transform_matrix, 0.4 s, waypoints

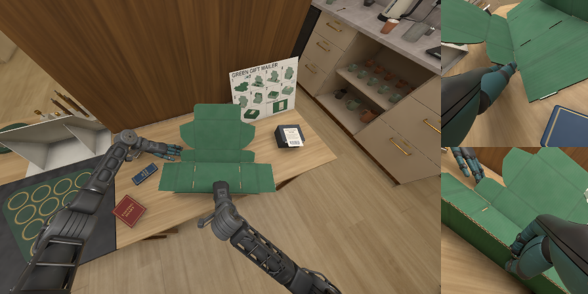R 379 10 829, 14 2 -99, 99 9 14, 0, tips 17 39 124, 23 52 125, 5 51 124, -12 48 121. L 578 304 774, 0 0 -100, -17 98 0, 29, tips 56 -104 75, 27 -144 96, 4 -150 106, -18 -145 97. Base. Head 0 60. Camera 226 0 1504, 50 0 -87, 0 -100 0
right matrix: -0.096 0.986 0.139 0.379 0.995 0.095 0.018 0.010 0.004 0.140 -0.990 0.829; gripper: 0.000; thumb: 0.017 0.039 0.124; index: 0.023 0.052 0.125; middle: 0.005 0.051 0.124; ring: -0.012 0.048 0.121
left matrix: -0.985 -0.174 0.002 0.578 -0.174 0.985 -0.001 0.304 -0.002 -0.001 -1.000 0.774; gripper: 0.029; thumb: 0.056 -0.104 0.075; index: 0.027 -0.144 0.096; middle: 0.004 -0.150 0.106; ring: -0.018 -0.145 0.097
base: 0.000 0.000 0.000
head: 0.000 1.047

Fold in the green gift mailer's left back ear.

right matrix: -0.092 0.994 0.066 0.387 0.996 0.091 0.013 0.008 0.007 0.067 -0.998 0.822; thumb: 0.017 0.071 0.107; index: 0.019 0.034 0.116; middle: 0.004 0.045 0.122; ring: -0.011 0.045 0.120
left matrix: -0.984 -0.176 0.009 0.546 -0.176 0.984 0.002 0.283 -0.009 0.000 -1.000 0.796; gripper: 0.027; thumb: 0.056 -0.104 0.074; index: 0.026 -0.144 0.097; middle: 0.004 -0.153 0.102
head: -0.002 1.047
